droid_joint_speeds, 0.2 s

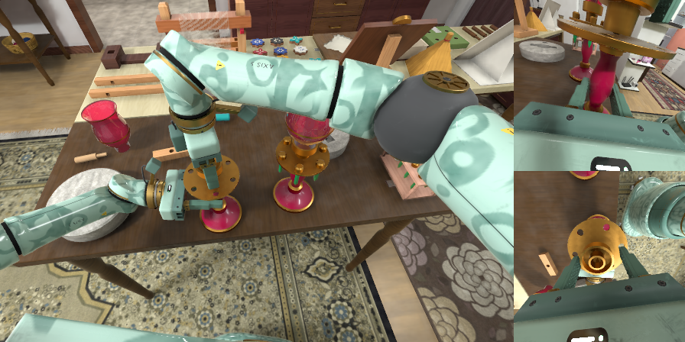R joints 91 -14 -89 69 -131 110 111, 422 140 209, -1 0 -100, -90 -44 1, 70. L joints 30 49 -57 86 -42 57 -131, 427 136 97, 16 -98 -11, -99 -16 0, 38. Torso joints 346. Base. Camera 136 9 599, 59 7 -80, 12 -99 0

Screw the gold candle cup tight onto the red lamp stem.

[0.17, 0.03, -0.21, 0.04, 0.40, -0.30, -1.94, 0.36, 0.00, 0.00, 0.00, 0.00, 0.00, -0.01, 0.01, 0.75, 0.000, 0.000, 0.000, 0.00]
